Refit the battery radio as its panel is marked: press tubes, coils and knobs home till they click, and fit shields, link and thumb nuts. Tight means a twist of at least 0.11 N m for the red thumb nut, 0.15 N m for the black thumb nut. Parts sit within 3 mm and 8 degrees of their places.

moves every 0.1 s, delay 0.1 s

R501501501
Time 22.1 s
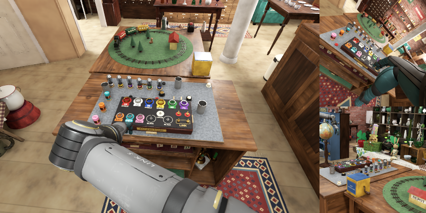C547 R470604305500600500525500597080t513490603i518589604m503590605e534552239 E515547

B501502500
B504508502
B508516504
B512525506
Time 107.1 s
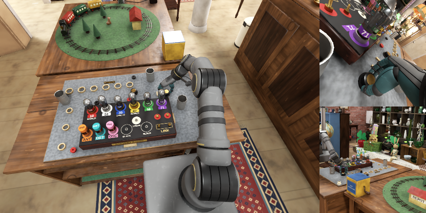C556 R507675389500600500401500486033t513513605i517559606m503559605e535591327 E491556

R500457500t501511498i500497498m500496499
R501441500t501513498i500496498m500495499
R500433498500498500500t501509499i500496499m500497499e495466483
R498429494500495500500t501509499i500495499m501496499
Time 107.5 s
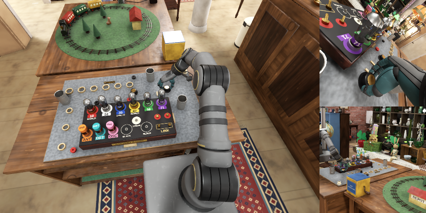C556 R507661389500600500401500486031t513515604i518558605m503558605e534582324 E491556

R493432484500491500500t501510499
R489439471500489500500t500511498i500494499m500495499
R483451457500488500500t500513498i500493499
R478465445500487500500m500494499
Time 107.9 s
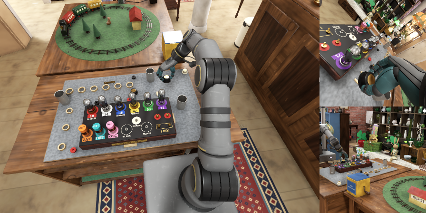C556 R505639383500600501403500477031t514515604i518558605m503558605e532570315 E491556

R475479438499487500500
R473491434499487500500
R473500432499487500500
R473507431499487500500
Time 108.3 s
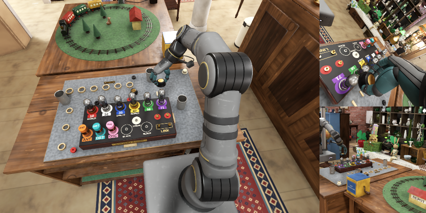C556 R496632363500600501407500463030t513515604i518558605m503558606e530558301 E491556

R473515432499487500500
R474523435499487500500
R477534442500488500500
R481546451500487500500
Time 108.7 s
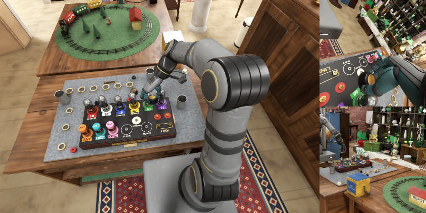C556 R487636342500600501413500450030t513515604i518558605m503558606e528552291 E491556

R486552464500489500500
R491553478499491500500
R496542489499494500500
R499526496500496500500
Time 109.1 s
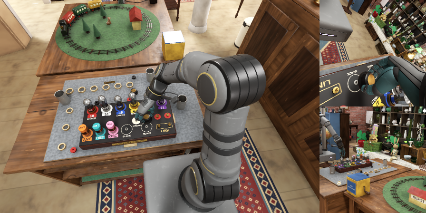C556 R483652330500600500420500440030t513515604i518558605m503558606e526555296 E491556

hold
hold
hold
hold
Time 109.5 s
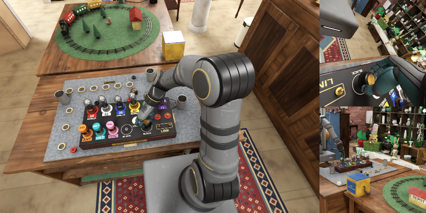C556 R483657329500600501421501438030t513515604i518558605m503558606e526556298 E491556

hold
R501504500501500502500
R502507500502500503500
R502512499502500503500
R502514500t501513498i499493498m501494497
R500514500
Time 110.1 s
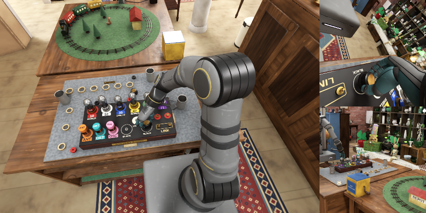C556 R483659329498600502421500438030t513515604i518558605m503558606e527557299 E491556

R500513500
R500511500
Rt499513498i500493499m500497500
hold
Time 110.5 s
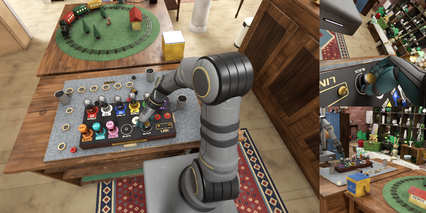C556 R483661329497600503421499438029t514515604i518557605m504556603e526557300 E491556

hold
R500503501
R500495501
R500488501
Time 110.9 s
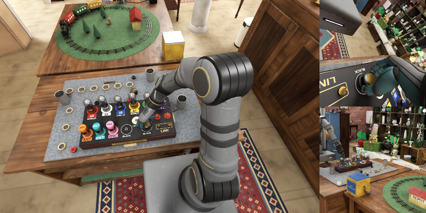C556 R483660329497600503421500438029t513515604i518557605m504557604e526557300 E491556

R500482500
R501484499
hold
hold
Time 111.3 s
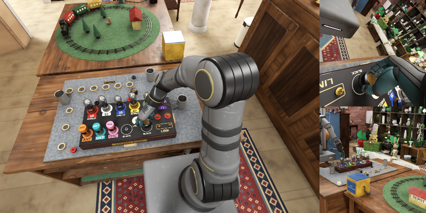C556 R483655329497600503421500438029t513516604i518558605m504558605e527555296 E491556

hold
hold
R499504502499500499500t502512498m500495499
R498508503499500498500
R498514503
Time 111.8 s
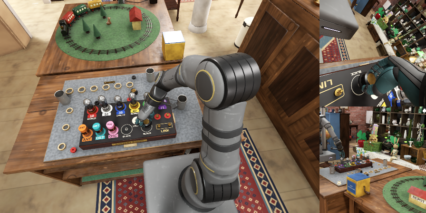C556 R483656329498600502421500438029t513516605i518558605m503557605e527555297 E491556

R499519502
R500521501
R501519501
R501513500
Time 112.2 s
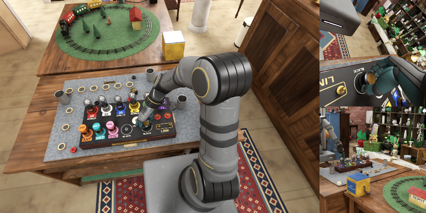C556 R482661330499600502421500438029t514516605i518558606m503557605e526558301 E491556

hold
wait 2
R501502501t500506499i499496499m500497499
R501501501t501500500i500500501m500499500
Rt500499500i500501500m500501500
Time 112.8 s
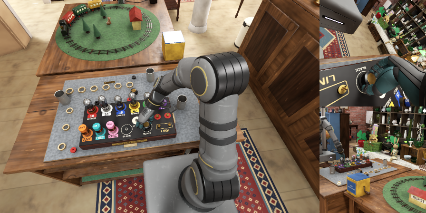C556 R482663330499600502421500438029t513516604i518558606m503558605e526558302 E491556

R501500501t500498500i500502500m500502500
Rt500498500i500502499m500502500
R501496500500501500500t500501500i500499500m500499500
R502482502500507500500t500496500i500505500m500506500
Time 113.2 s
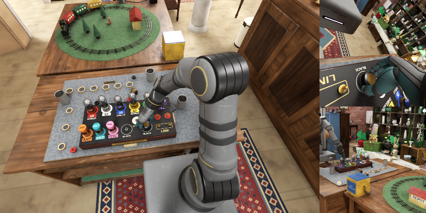C556 R482662330499600502421500438034t513513605i518561606m503560606e526558301 E491556

R504466506499513501500i500507500m500508500
R508454515499519501500
R513450524498522502500t499500500
R519456534498523502500t500501500
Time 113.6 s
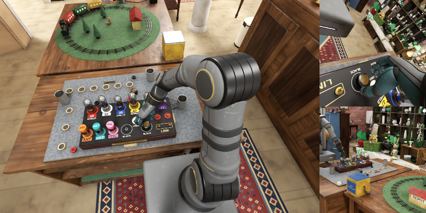C556 R484651332499600501413500450044t513510605i518567606m503567606e528553293 E491556

R524463542499524502500
R527474549499524502500
R529481553499524502500
R530489555499523502500
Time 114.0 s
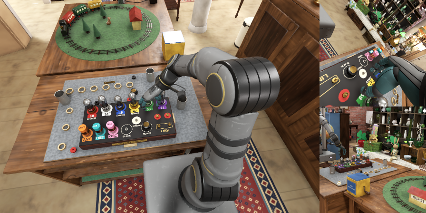C556 R491639346497600500403497476043t513511605i518567606m503568606e531552292 E491556

R531494556500524502500
R531498557500524502500e504511521
R531499557501524502500
R531501557501524502500
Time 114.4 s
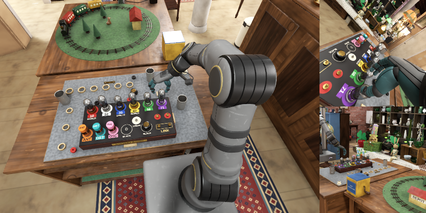C556 R501636364494600501400494502043t513511605i518567606m503568606e533556299 E491556

R531501556501524502500
R531501556501524502500
R531501556501523502500
R531500556501524502500
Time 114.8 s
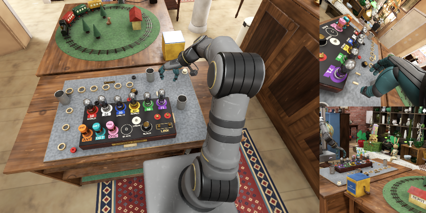C556 R511636383493600503405492529043t513511605i518567606m503568606e535562307 E491556

R531500556501524502500
R531501556501524502500
R531501556502524502500
R530503556502524502500
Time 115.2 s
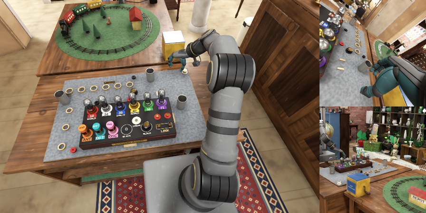C556 R521636401492600505416490553043t513511605i518567606m503568606e538570315 E491556

R530505556502524502500
R529511555502524502500
R528519553503524501500
R525531547503524501500
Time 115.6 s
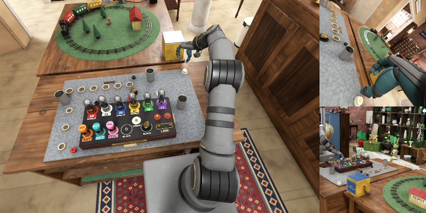C556 R531638419491599509433488574043t513511605i518567606m503568606e540583324 E491556

R520542539503523501500
R514553527503521501500
R508559517502518501500
R504559508502512500500
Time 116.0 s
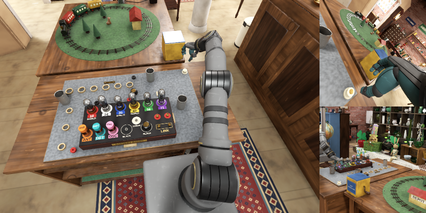C556 R537651431493599513454485588043t513511605i518567606m503568606e540596328 E491556

R501552503501507500500
R500535500
R500519500
hold
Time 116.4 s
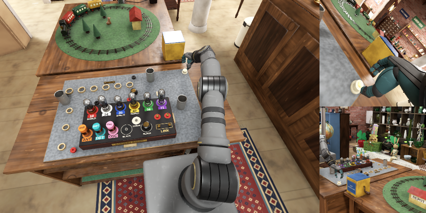C556 R538666433494599515462484591043t513511605i518567606m503568606e540602330 E491556

hold
hold
hold
R500511500
R500521500500499500500t500503500i500497500m500497500
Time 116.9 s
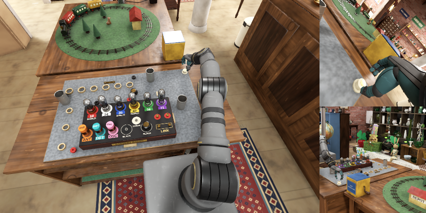C556 R538667433494599515462484591043t513511605i518567606m503568606e540603330 E491556

R500527500t500505500i500495500m500494500
R500524499t500505500i500495500
R500516500t500505500i500494500m500494500
Rt500504500i500494500m500494500
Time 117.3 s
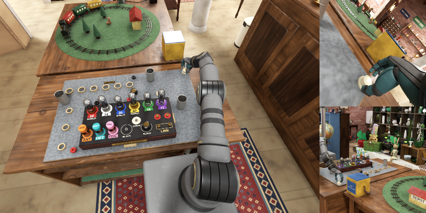C556 R538674433494599515461484591034t513516605i518563606m503562606e541608330 E491556

Rt500504500i500494500m500494500
Rt500504500i500494500m500494500
Rt500504500i500494500m500494500
Rt500505500i500494500m500499500
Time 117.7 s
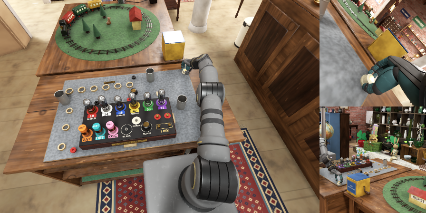C556 R538675433494599515461484591023t513520605i518556606m503556606e541609330 E491556

R500492499500497500500t500502499i499498499m500498499
R498476496500492500500t500507498i499496498m501497498
R494459491500486500500t500512497i499493497m501495498
R488448482500482500500
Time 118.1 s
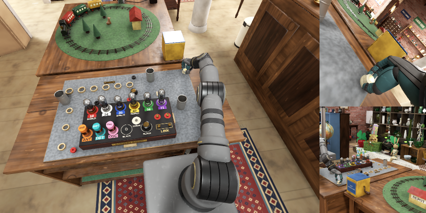C556 R537671432493599515457484589021t513520604i518554605m503554605e542605330 E491556

R480446472500479500500t501512497e497444488
R473450462499478500500t501513497i500493498
R467457454499477501500
R464465448499477501500
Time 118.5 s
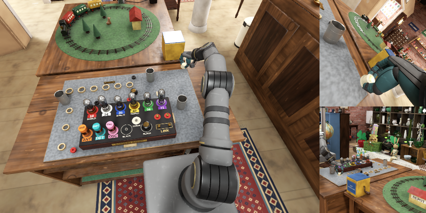C556 R531654423490599513438484577020t513521604i518553605m504554605e541586325 E491556

R462472445499477501500
R460477443499477500500
R459481443499477500500
R459482442499476500500
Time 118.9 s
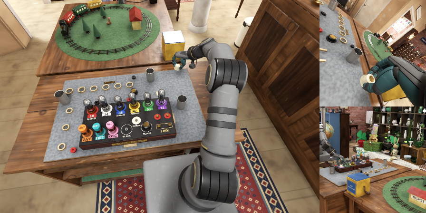C556 R518644406487599510421484559020t513521604i518553605m504554605e539571316 E491556

R459483442499476500500
R459482442499476500500
R459483442499477500500
R460483443499477500500
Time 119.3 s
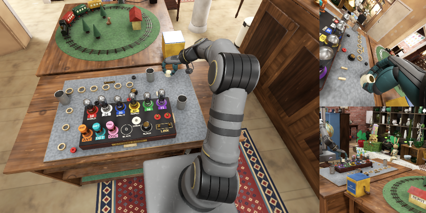C556 R505638387485599506408484536020t513521604i518553605m504554605e536562307 E491556

R460483443499477501500
R459482443499477501500
R459483443500477500500
R459484442500477500500
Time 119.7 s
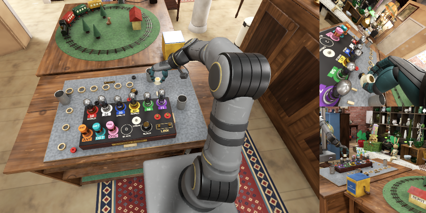C556 R492632368484599502402484511020t513521604i518553605m504554605e533555297 E491556

R459488442499477500500
R459495442499477500500
R462509446499477500500
R467528454499477500500
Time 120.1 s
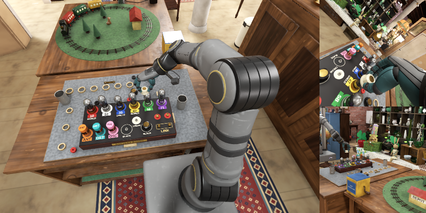C556 R478628349484599498402484486020t513521604i518553605m504554605e530552290 E491556

R476546466499479500500t502509498i500495499m500497499
R485560480500483500500
R493563490500489500500t502510498e491519534
R498559496t501511497i499493498m500496499
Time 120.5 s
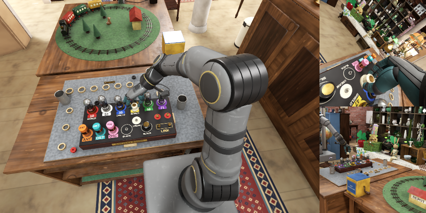C556 R470643338486599494408484464020t514521604i518554605m504554605e528556299 E491556

R500544499t500512497
R501526500t500513497i499492498
Rt500512497m500495498
R501504500t500508498i500494498m500496498
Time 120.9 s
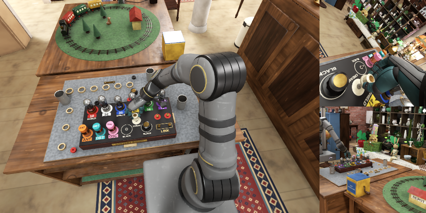C556 R470656338486599494409484461020t514521604i518554606m503554606e526561305 E491556

hold
Rm500497499
Rt500509498i499495499
R501504501501500501500
